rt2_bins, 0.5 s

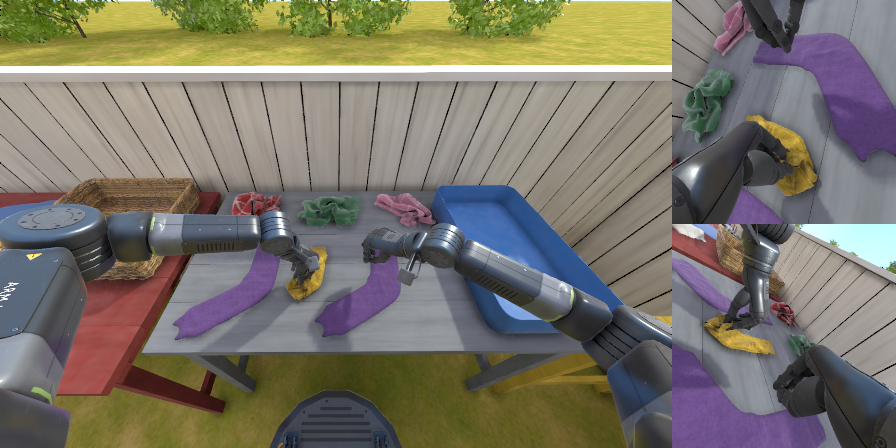R 468 -95 866, 15 19 -97, 63 74 24, 0, tips 13 44 122, 22 51 126, 4 51 126, -13 51 122, -27 53 109. L 429 95 818, -26 22 -94, -72 61 34, 0, tips 15 -44 125, 22 -54 127, 1 -50 126, -12 -46 122, -28 -49 109. Base. Head 0 43. Camera 95 -1 1386, 70 0 -71, 0 -100 0

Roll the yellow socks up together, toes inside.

0 128 128 128 128 128 128 255 128 128 128 128 128 128 128 128 128 128 128 128 128 128 128 129 127 120 111 109 124 255 128 128 128 128 128 128 128 128 128 128 128 128 128 128 128 128 128 128 128 128
